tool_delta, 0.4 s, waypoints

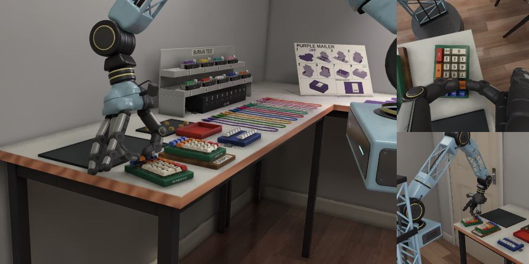R -115 302 957, 28 92 -26, -70 1 -71, 11, tips 0 -18 157, 30 113 166, 0 15 160, -30 110 168. Camera 340, 1 24 97, 100 -4 0

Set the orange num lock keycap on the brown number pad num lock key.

R498500510494500500489t500502499i500503498m500496498r500500501
